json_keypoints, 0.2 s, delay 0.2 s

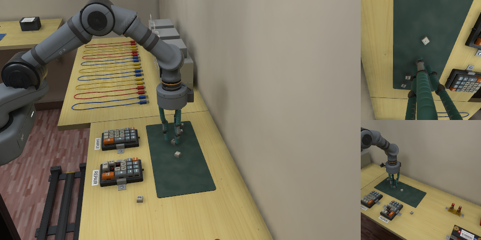R 615 69 31, 1 0 -100, -59 -81 -1, 31. Base. Camera 486 -831 687, 14 83 -54, 98 -17 -1
{"arm": {"points": [613.8, 69.0, 151.4, 630.0, 89.8, 31.6, 599.9, 48.5, 31.2]}, "base": [0.0, 0.0, 0.000]}

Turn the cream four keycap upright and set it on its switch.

{"arm": {"points": [615.0, 69.0, 139.3, 630.6, 90.2, 19.5, 600.3, 49.0, 19.2]}, "base": [0.0, 0.1, 0.000]}
